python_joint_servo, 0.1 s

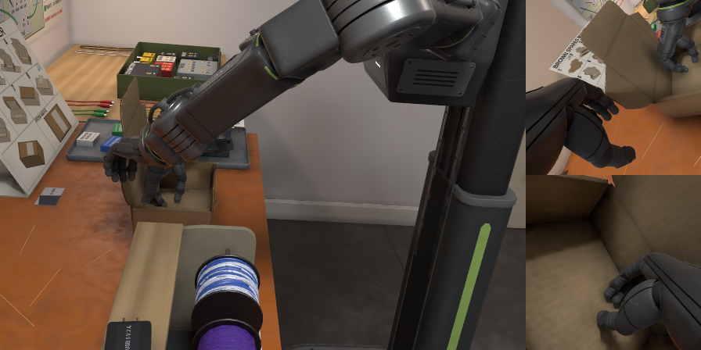R joints 50 27 -82 95 31 -62 50, 479 -23 17, -12 -6 -99, 90 42 -14, 17, tips 12 24 104, 18 53 105, 4 54 105, -10 55 102, -23 57 92. L joints 113 56 -148 108 30 5 53, 510 205 156, 20 -17 -96, -56 79 -26, 44, tips 12 -11 104, 18 -67 105, 4 -68 106, -11 -68 102, -23 -69 91. Torso joints 744. Base. Camera 393 1016 563, -8 -90 -42, -99 5 9
right.servo_j([0.865, 0.470, -1.433, 1.667, 0.540, -1.086, 0.879])
right.gripper.move(0.017)
right.move_thumb(0.012, 0.024, 0.104)
right.move_index(0.018, 0.053, 0.105)
right.move_middle(0.004, 0.054, 0.105)
right.move_ring(-0.010, 0.055, 0.102)
right.move_little(-0.023, 0.057, 0.092)
left.servo_j([1.967, 0.972, -2.582, 1.883, 0.527, 0.089, 0.921])
left.gripper.move(0.044)
left.move_thumb(0.012, -0.011, 0.104)
left.move_index(0.018, -0.067, 0.105)
left.move_middle(0.004, -0.068, 0.106)
left.move_ring(-0.011, -0.068, 0.102)
left.move_little(-0.023, -0.069, 0.091)
torso.move(0.744)
base.move(0.000, 0.000, 0.000)

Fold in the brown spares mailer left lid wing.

right.servo_j([0.855, 0.466, -1.436, 1.654, 0.531, -1.077, 0.879])
right.gripper.move(0.018)
right.move_thumb(0.013, 0.024, 0.104)
right.move_index(0.018, 0.054, 0.105)
left.servo_j([1.975, 0.945, -2.583, 1.844, 0.435, 0.113, 1.038])
left.move_middle(0.004, -0.067, 0.106)
